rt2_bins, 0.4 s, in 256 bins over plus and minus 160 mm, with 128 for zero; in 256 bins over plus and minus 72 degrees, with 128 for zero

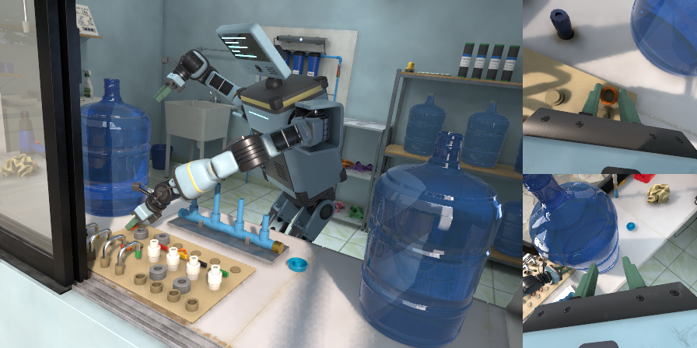R 507 -240 423, 67 0 -74, -1 -100 0, 44. L 657 97 24, 47 -49 -74, -71 -70 1, 30. Base. Camera 838 1327 608, -46 -84 -29, -89 45 10

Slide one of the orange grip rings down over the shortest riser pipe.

0 128 128 128 128 128 128 153 127 128 142 128 128 128 253 128 128 128
